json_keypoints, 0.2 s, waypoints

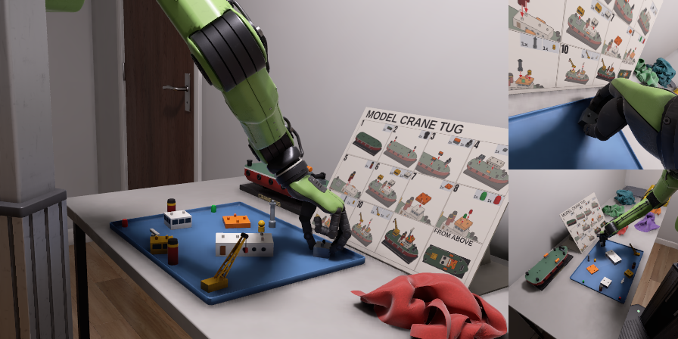R 202 -511 26, 0 0 -100, 0 -100 0, 24, tips 16 29 124, 24 68 125, 6 68 125, -10 40 64. Base. Camera -819 -658 397, 94 26 -22, 28 -96 2
{"arm": {"points": [202.3, -510.7, 146.0, 202.0, -488.6, 26.0, 202.1, -532.6, 26.0], "thumb": [15.6, 28.9, 123.9], "index": [23.6, 68.1, 125.0], "middle": [6.2, 67.9, 125.0], "ring": [-10.0, 40.3, 63.5]}, "base": [0.0, 0.0, 0.000]}

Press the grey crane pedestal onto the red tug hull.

{"arm": {"points": [201.3, -508.2, 159.8, 201.4, -495.9, 39.6, 201.5, -524.8, 40.1], "thumb": [19.3, 61.0, 110.5], "index": [21.7, 50.1, 120.0], "middle": [5.3, 49.9, 118.2], "ring": [-10.0, 40.3, 60.5]}}
